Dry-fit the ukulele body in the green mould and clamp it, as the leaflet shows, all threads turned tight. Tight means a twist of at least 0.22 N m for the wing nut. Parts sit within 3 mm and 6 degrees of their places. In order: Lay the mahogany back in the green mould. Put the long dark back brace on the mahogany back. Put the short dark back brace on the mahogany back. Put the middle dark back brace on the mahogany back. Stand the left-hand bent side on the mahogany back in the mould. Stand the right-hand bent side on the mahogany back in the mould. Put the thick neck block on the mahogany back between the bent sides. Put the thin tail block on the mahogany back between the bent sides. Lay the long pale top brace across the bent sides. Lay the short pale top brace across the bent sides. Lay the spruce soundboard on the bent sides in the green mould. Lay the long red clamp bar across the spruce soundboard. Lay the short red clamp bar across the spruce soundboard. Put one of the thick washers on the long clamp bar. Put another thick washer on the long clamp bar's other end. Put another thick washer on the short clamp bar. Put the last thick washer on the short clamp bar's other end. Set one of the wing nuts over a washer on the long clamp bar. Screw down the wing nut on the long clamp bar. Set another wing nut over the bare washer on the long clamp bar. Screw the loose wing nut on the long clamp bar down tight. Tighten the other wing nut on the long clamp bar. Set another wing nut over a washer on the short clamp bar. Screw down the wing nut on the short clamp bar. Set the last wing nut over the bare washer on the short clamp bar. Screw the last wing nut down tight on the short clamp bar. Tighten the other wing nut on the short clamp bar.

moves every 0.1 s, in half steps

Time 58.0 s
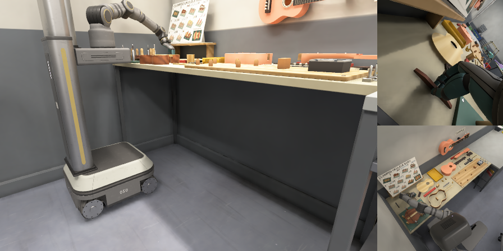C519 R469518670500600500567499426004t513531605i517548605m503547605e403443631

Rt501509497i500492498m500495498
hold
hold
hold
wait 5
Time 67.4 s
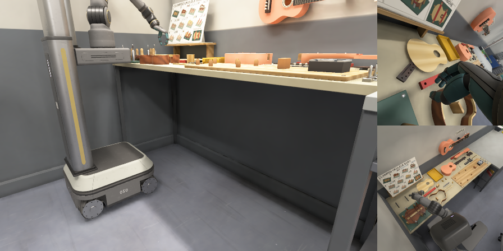C519 R461494640499600499592501461020t512523604i518556605m504556605e387403603

R642522472501446498500
R642522472501446498500
R642522472501446498500
R642524472501446498500
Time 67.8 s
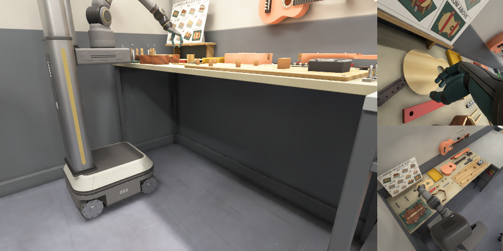C519 R481497636499600499599501486020t512523604i518556605m504556605e398406605

R637522472503448499500
R621520476503454499500
R597514480504464498500
R562508487504478498500
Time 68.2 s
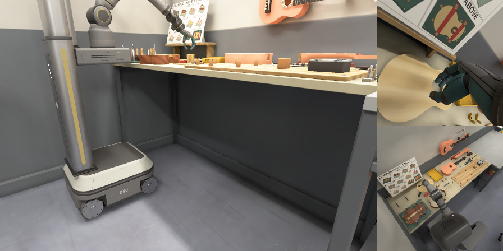C519 R501501632499600499599501512020t512523604i518556605m504556605e415411599

hold
hold
R504498500500498500500
hold
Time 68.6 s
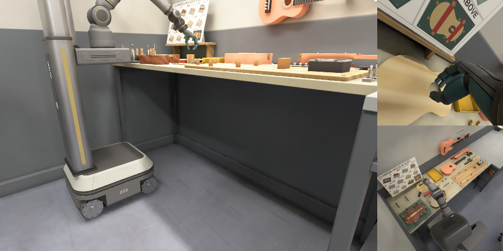C519 R505501631500600500599500517020t512523604i518556605m504556605e419412597

hold
R500500500
B496500500
B486500500
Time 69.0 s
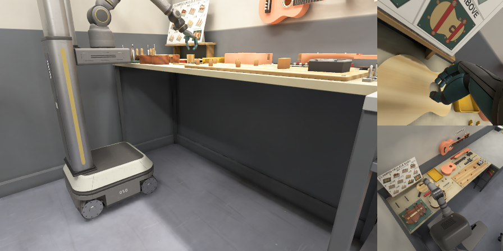C519 R504501631499600500598501517020t512523604i518556605m504556605e419412596

B471499500
B456499500
B446498500
B442498500
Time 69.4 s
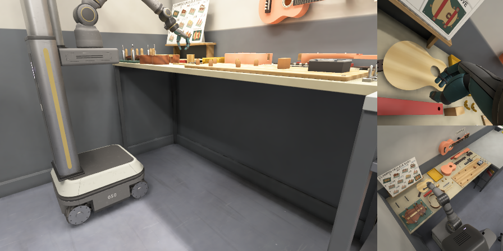C519 R489501618500600500598500517020t512523604i518556605m504556605e406412586

B443499500
B449499500
B459499500
B472499500
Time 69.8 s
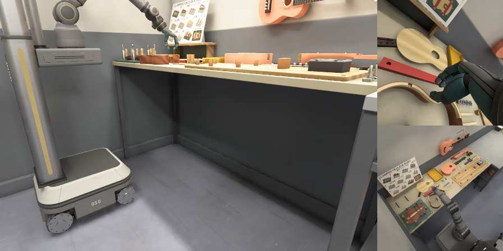C519 R473500605500600500598500517020t512523604i518556605m504556605e389412572

B487500500
hold
hold
hold
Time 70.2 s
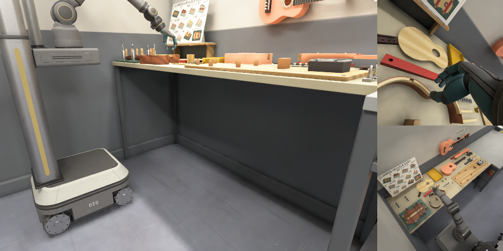C519 R472501604499600500598501517020t512523604i518556605m504556605e386412570

hold
hold
hold
R501510498
R503522499
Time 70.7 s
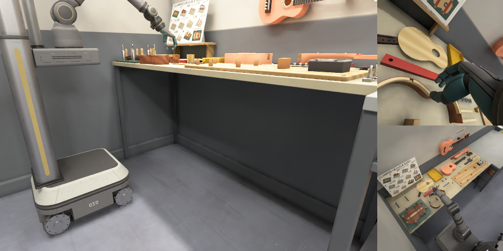C519 R472501604500600500598501517020t512523604i518556605m504556605e386412570

R503536499
R502542501
R500540500
R500532500
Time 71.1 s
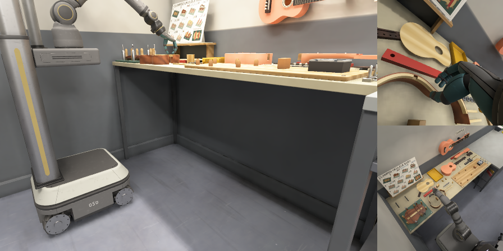C519 R472506604499600500598501517020t512523604i518556605m504556605e388415572

R500522500
hold
hold
R501500498
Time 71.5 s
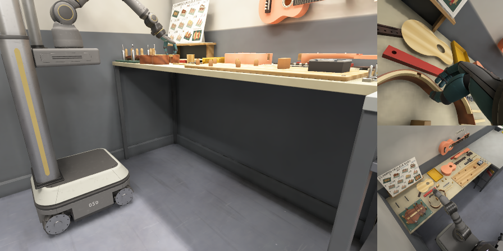C519 R472510604500600500598500517020t512523604i518556605m504556605e389416573

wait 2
Rt500504500i499497500m500496500
hold
Rt500504500i500496500m500496500
Rt500503500i500496500m500495500
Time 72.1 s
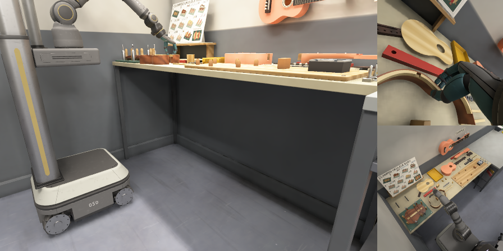C519 R472510604500600500598501517013t513527604i517553605m504552605e389416573

R501500498t500503500i500496500
Rt500503500i500496500m500495500
Rt500503500i500496500m500495500
Rt500504500i500496500m500495500
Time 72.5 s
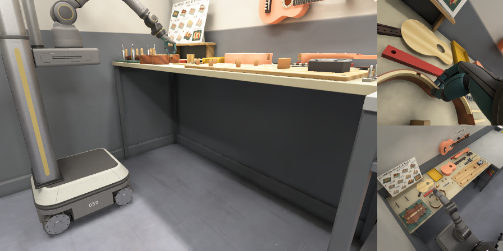C519 R472510604500600500598500517005t513530604i518548605m504547606e389416573

Rt500499500i500496500m500501500
hold
Rt501505498i500498499m500497498
Rt501511497i500497498m500495498
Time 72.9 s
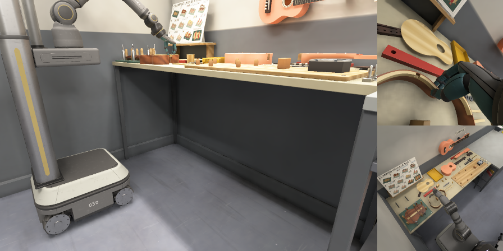C519 R472510604500600500598501517005t513529604i518546605m504547605e389416573

hold
Ri500496498
Rt500508498
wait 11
R500494500
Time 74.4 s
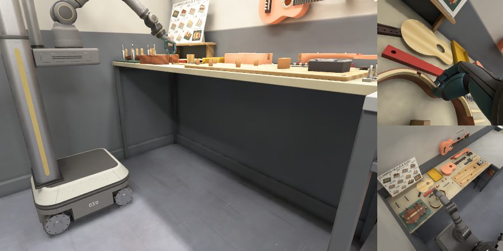C519 R472510604500600500598501517003t513531605i518546605m504546605e389416573

R500484500
R500472500
R500458500
R500460500
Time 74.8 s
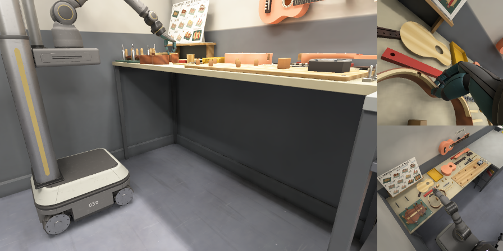C519 R472506604500600500598500517003t513530605i518546605m504546605e388415572

R501472498
R501486498
hold
hold
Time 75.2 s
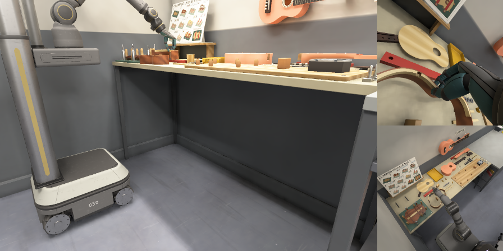C519 R472503604500600500598500517003t513530605i518546605m504546605e387413570

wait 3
R500500500
hold
hold
R484478518502496501500
R469456539502490504500
R449430563503486507500
R437420579503486507500
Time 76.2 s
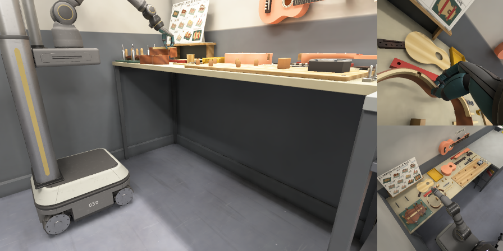C519 R468498609498600501598502521003t513530605i518546605m504546605e384410569

R426418589501488506500
R418426598501490506500
R414440605
R411454610499496502500
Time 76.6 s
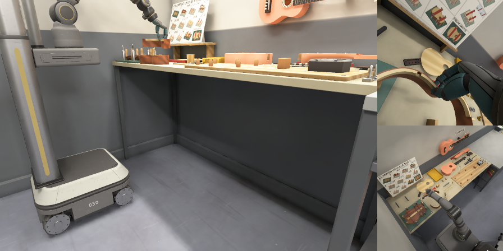C519 R456486624495600501596504527003t513530605i518546605m504546605e377406570

R412466615497500501500
R413474618496502500500
R415480622497504498500
R417484623495504497500
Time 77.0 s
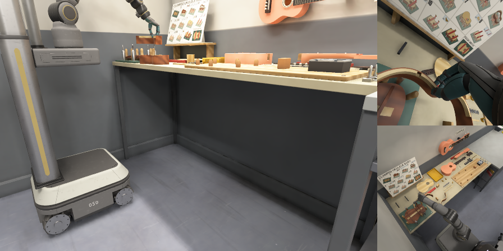C519 R442481643495600499596505527003t513530605i518546605m504546605e371408577

R421486625496506495500
R424488623496506495500
R436490608498506496500
R449492586497504498500
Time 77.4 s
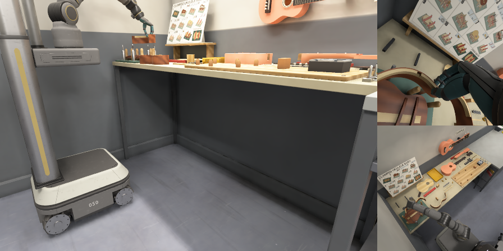C519 R430479663498600497597503523003t513530605i518546605m504546605e368416589

R467494553498504499500
hold
R496498507
hold
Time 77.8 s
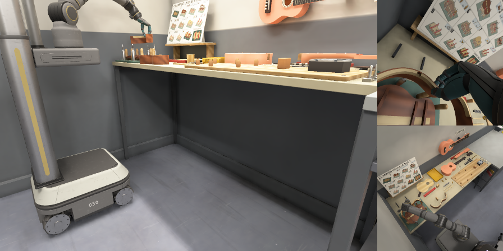C519 R425478670498600496598503521003t513530605i518546605m504546605e367420593

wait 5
R504498498
hold
hold
hold
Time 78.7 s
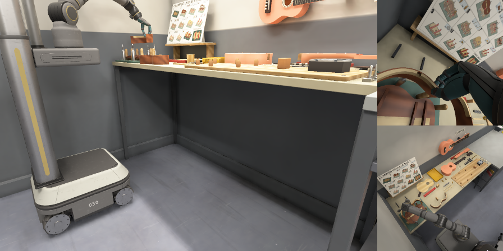C519 R426478670498600496598503522003t513530605i518546605m504546605e367421593

R500512500
R500528500502498501500
R500548500
R501564498
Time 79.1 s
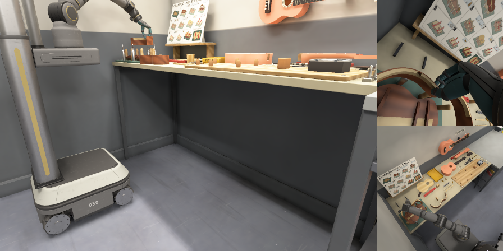C519 R426483670498600497597503522003t513530605i518546605m504546605e367421594

R501570498
R501572498
R500570500
R501568498
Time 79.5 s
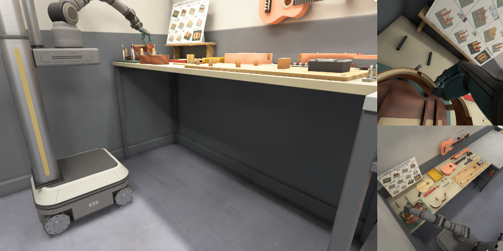C519 R426493670498600497597503522003t513530605i518546605m504546605e368424596

R501558498
R503546499
R504530500
R506518501
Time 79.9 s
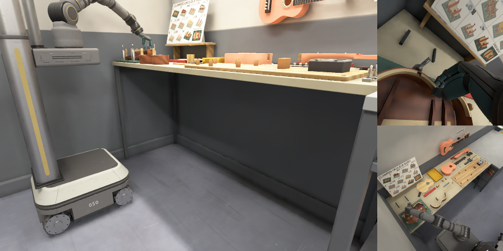C519 R426502671498600497597503522003t513530605i518546605m504546605e368427598

R506506501
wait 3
Rt500507498i499497499
Rt500502500i500499500m500499500
Rt500499500i500501500m500501500
Rt500499500i500501500m500501500
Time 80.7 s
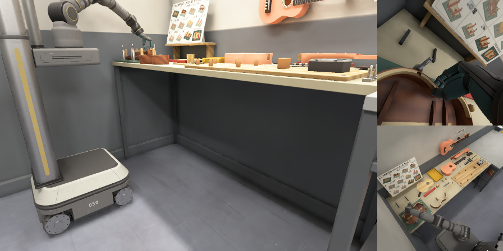C519 R426503671498600497597503522006t513529605i518548605m504547605e368428598

Rt500498500i500502500m500502500
Rt500498500i500503500m500503500
Rt500495500i500506500m500507500
Rt500495500i500506500m500507500
hold
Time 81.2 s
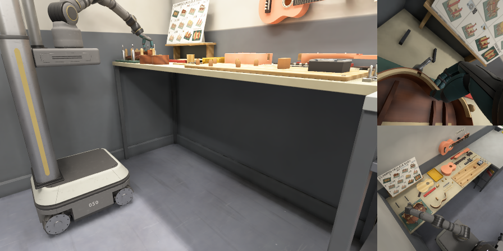C519 R426503671498600497597503522015t513525605i518553605m504553605e368428598

Rm500503500
hold
hold
R501498498
R500484500
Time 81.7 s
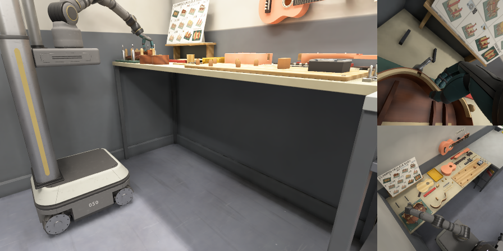C519 R426503671498600497597503522020t513523605i518555605m503556605e368428598

R500468500
R501442498
R501426498
R501424498
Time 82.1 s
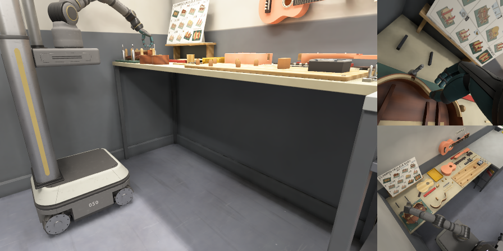C519 R426494671498600497597503522020t513523605i518555605m503556605e368425597

R501434498
R501456498
hold
hold
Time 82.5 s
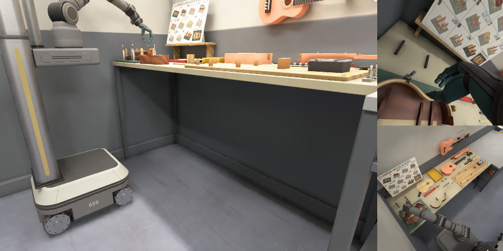C519 R426487671498600497597503522020t513523605i518555605m503556605e368423595

hold
hold
R508504472500492500500
R512508442500482500500
R519512408502470501500
